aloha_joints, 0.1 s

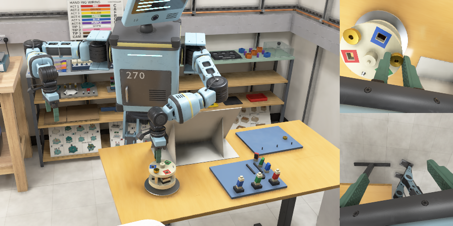R joints 99 92 -91 129 -94 86 91, 304 -431 225, 0 -1 -100, -81 -58 1, 110. L joints 93 22 -97 84 -99 79 -8, 499 92 125, 1 1 -100, -95 -30 -1, 22. Torso joints 495. Base. Camera 1931 187 1074, -89 -3 -45, -4 100 2
[1.629, 0.378, -1.699, 1.469, -1.721, 1.370, -0.145, 0.20, 1.725, 1.612, -1.585, 2.245, -1.634, 1.509, 1.583, 1.00, 0.495, 0.000, 0.000, 0.000]

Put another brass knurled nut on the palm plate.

[1.641, 0.370, -1.716, 1.461, -1.709, 1.362, -0.616, 0.13, 1.725, 1.612, -1.585, 2.244, -1.634, 1.508, 1.582, 1.00, 0.495, 0.000, 0.000, 0.000]
